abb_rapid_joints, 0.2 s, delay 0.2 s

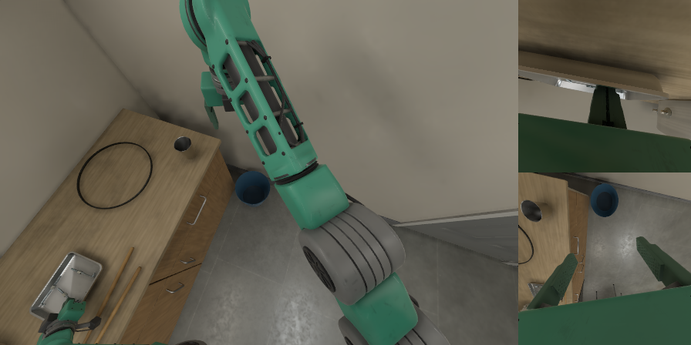R joints -26 43 59 11 119 149 144, 560 32 1161, 0 0 -100, 0 -100 0, 104. L joints 89 -45 51 76 50 -52 142, 110 688 811, 43 61 -67, -82 57 0, 1. Torso joints 355. Base. Camera 256 -5 1552, 36 -3 -93, -8 -100 0
T_ROB_R: MoveAbsJ [-25.5,42.7,59.3,11.2,118.9,149.1,144.5], vmax, fine, tool0;
T_ROB_R: g_MoveTo 104.0;
T_ROB_L: MoveAbsJ [88.7,-45.1,50.7,75.8,49.7,-51.9,142.3], vmax, fine, tool0;
T_ROB_L: g_MoveTo 1.3;
Set_torso [355.4];
Set_base [0.0,0.0,0.0];

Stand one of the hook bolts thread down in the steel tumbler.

T_ROB_L: MoveAbsJ [88.7,-48.0,53.7,79.1,48.7,-55.3,146.0], vmax, fine, tool0;
T_ROB_L: g_MoveTo 0.0;
